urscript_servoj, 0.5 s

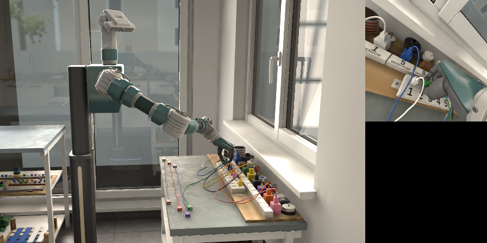R joints 61 27 -87 87 24 -69 83, 612 -39 858, 6 0 -100, 98 -16 6, 3, tips 13 35 124, 16 59 125, 6 45 62, -11 43 56, -22 42 51. Torso joints 767. Base. Camera 186 -1806 1434, 11 97 -20, 99 -11 1
servoj([1.0612, 0.4740, -1.5111, 1.5245, 0.4124, -1.2109, 1.4501])
rq_move(248)
set_thumb([0.013, 0.035, 0.124])
set_index([0.016, 0.059, 0.125])
set_middle([0.006, 0.045, 0.062])
set_ring([-0.011, 0.043, 0.056])
set_little([-0.022, 0.042, 0.051])
set_torso([0.767])
set_base([0.000, 0.000, 0.0000])

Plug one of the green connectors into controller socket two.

servoj([1.0435, 0.4825, -1.5235, 1.5015, 0.4056, -1.1619, 1.4253])
rq_move(255)
set_thumb([0.019, 0.068, 0.108])
set_index([0.022, 0.027, 0.108])
set_middle([0.006, 0.045, 0.063])
set_ring([-0.011, 0.043, 0.055])
set_base([0.000, 0.000, -0.0005])
